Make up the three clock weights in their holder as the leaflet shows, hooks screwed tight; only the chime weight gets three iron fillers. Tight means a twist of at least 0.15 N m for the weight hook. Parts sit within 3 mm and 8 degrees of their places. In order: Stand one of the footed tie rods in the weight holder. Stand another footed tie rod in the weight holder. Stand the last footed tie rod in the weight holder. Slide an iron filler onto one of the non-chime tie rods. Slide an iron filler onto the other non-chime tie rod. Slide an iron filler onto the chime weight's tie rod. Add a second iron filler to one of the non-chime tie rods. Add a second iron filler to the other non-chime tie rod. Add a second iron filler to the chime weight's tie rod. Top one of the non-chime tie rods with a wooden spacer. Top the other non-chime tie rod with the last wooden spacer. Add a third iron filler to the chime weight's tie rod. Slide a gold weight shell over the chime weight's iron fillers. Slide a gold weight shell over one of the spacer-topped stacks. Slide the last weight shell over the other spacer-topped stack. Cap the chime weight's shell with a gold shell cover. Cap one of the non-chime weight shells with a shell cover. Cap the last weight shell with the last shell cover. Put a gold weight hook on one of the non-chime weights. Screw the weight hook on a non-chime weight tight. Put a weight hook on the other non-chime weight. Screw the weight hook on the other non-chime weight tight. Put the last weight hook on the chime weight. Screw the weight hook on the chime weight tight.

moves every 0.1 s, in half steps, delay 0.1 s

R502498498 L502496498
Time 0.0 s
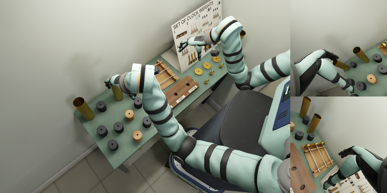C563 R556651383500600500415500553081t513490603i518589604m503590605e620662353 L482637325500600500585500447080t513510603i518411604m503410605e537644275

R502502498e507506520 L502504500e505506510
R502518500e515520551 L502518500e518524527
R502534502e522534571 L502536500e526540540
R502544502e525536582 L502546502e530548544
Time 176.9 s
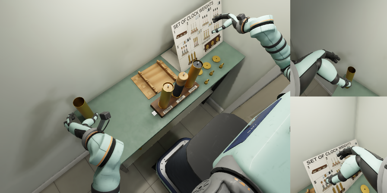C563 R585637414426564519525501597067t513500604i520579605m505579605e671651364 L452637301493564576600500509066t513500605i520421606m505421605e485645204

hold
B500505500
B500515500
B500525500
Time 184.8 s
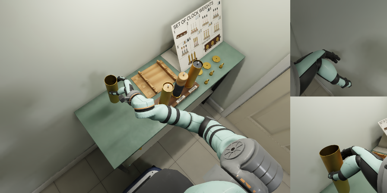C563 R474658346414547521523498597045t513511605i520568606m504568605e574669302 L384637244493564576600500509066t513500605i520421606m505421605e418645147

R584446531e561476516
R582446531500504500500e561470516
R584444531500506500500e561466514
R584444529500506500500e563462512
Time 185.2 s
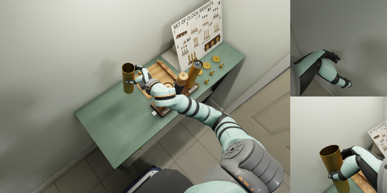C563 R492646353414546523525498597045t513511605i520568606m504568605e589662305 L384637244493564576600500509066t513500605i520421606m505421605e418645147

R585444525500506500500e564460510
R585442523500506498500
R585442519498506498500
R587444513498506498500
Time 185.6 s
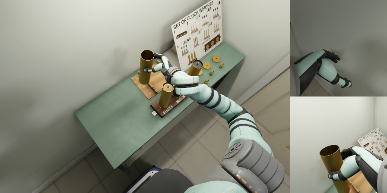C563 R509636358416547526529498596045t513511605i520568606m504568605e600656306 L384637244493564576600500509066t513500605i520421606m505421605e418645147

R590448507498506498500
R594452503498508498500e572450472
R596462501498506498500e571456458
R596472499498504498500
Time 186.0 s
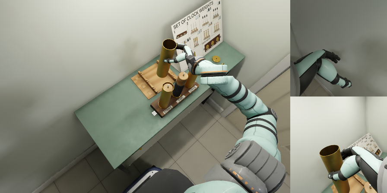C563 R529625360418549529533499594045t513511605i520568606m504568605e615645302 L384637244493564576600500509066t513500605i520421606m505421605e418645147

R590482499
R576490500
R544494501500502500500
R514496499
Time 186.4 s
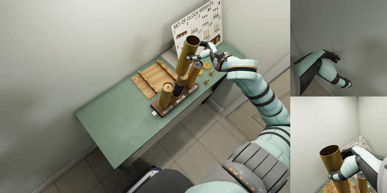C563 R548621360419550530534500594045t513511605i520568606m504568605e625643290 L384637244493564576600500509066t513500605i520421606m505421605e418645147

hold
hold
hold
hold
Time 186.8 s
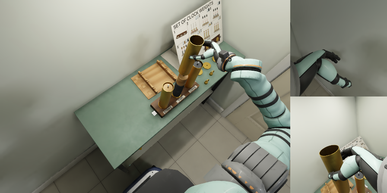C563 R549622360419550530535500594045t513511605i520568606m504568605e626643289 L384637244493564576600500509066t513500605i520421606m505421605e418645147

R502496496
R500496494
hold
hold
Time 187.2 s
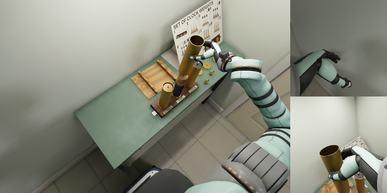C563 R549622360419550530535500594045t513511605i520568606m504568605e626643289 L384637244493564576600500509066t513500605i520421606m505421605e418645147

hold
R506500498
R510508499
R510522499
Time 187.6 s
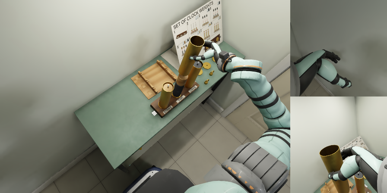C563 R550623360419550530535500594045t513511605i520568606m504568605e626645287 L384637244493564576600500509066t513500605i520421606m505421605e418645147

R508532498
R504536498
R502536498
R500540498
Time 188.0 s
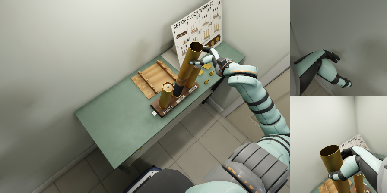C563 R551631360419550530535500594045t513511605i520568606m504568605e624651282 L384637244493564576600500509066t513500605i520421606m505421605e418645147

R500546498
R498558498
R498570498
R500574498
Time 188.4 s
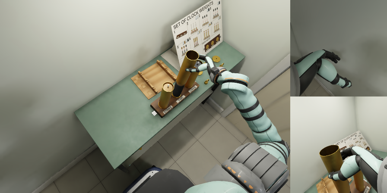C563 R550645360419550530535500594045t513511605i520568606m504568605e620659274 L384637244493564576600500509066t513500605i520421606m505421605e418645147

R502574498
R502574498
R502574498
R502574496
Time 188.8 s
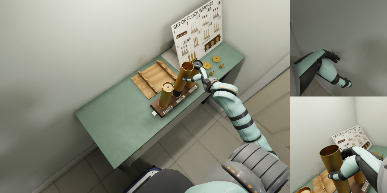C563 R550661360419550530535500594045t513511605i520568606m504568605e616664267 L384637244493564576600500509066t513500605i520421606m505421605e418645147

R502570496
R500550498
R502526498
R502508498
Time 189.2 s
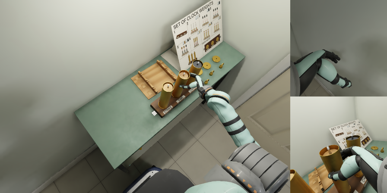C563 R550675360419550530535500594045t513511605i520568606m504568605e612668261 L384637244493564576600500509066t513500605i520421606m505421605e418645147

hold
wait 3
Rt500515498i499492499m501493499
Rt500501500i500500501m500499500
Rt500499500i500501500m500501500
